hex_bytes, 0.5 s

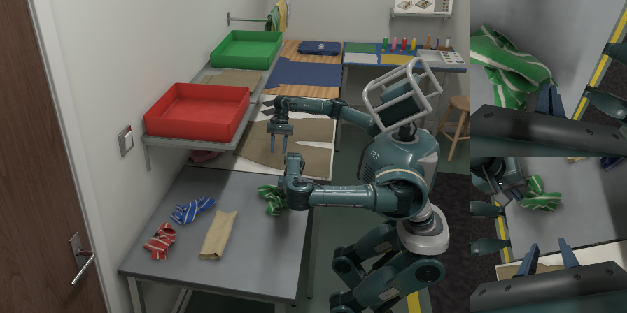R 164 944 1642, -10 91 -41, -97 0 24, 39. L 203 1077 1432, 0 100 -1, 97 0 -23, 3. Base. Camera 1095, -1 51 86, 100 3 0

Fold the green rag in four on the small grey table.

800800800800800800A497EC7E571C800800800FFF800800800
